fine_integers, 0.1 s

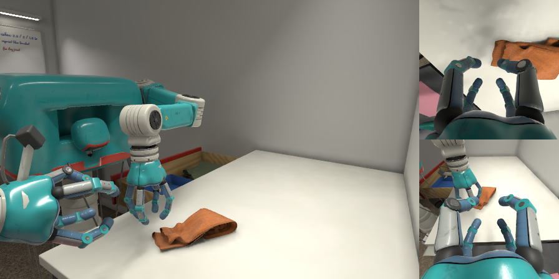R 553 -240 998, -1 96 -28, 71 -19 -68, 50, tips 0 -32 123, 31 0 123, 0 31 123, -31 0 124. L 472 -73 884, 9 0 -100, -46 89 -4, 42, tips 0 28 123, 27 0 123, 0 -27 123, -28 0 123. Base. Camera 899 -435 1177, -58 79 -21, 81 59 2
55345,-24004,99814,-17402,-7359,-5331,4979,0,-3173,12318,3094,0,12342,0,3147,12325,-3117,0,12352,47179,-7273,88351,-7283,29684,-321,4178,0,2784,12275,2710,0,12316,0,-2734,12296,-2798,0,12340,0,0,0

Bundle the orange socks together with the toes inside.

55346,-24012,99815,-17401,-7358,-5332,4969,0,-3179,12316,3133,0,12338,0,3121,12315,-3127,0,12346,47416,-6690,88503,-7155,29726,-322,4826,0,3184,12275,3210,0,12316,0,-3233,12296,-3198,0,12340,24,0,0
